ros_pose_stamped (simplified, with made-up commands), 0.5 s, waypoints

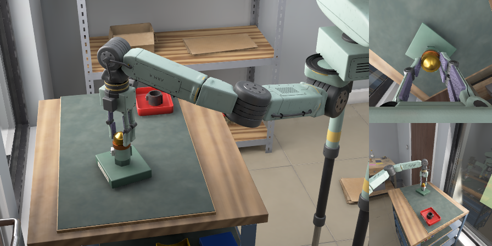R 832 28 135, 0 0 -100, -76 65 0, 42. Camera 908 1345 985, -16 -83 -53, -98 19 0
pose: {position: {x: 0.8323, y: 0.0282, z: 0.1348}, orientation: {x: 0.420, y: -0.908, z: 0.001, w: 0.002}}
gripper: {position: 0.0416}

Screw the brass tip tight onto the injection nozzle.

pose: {position: {x: 0.8330, y: 0.0294, z: 0.1351}, orientation: {x: 0.252, y: -0.968, z: 0.000, w: 0.003}}
gripper: {position: 0.0316}
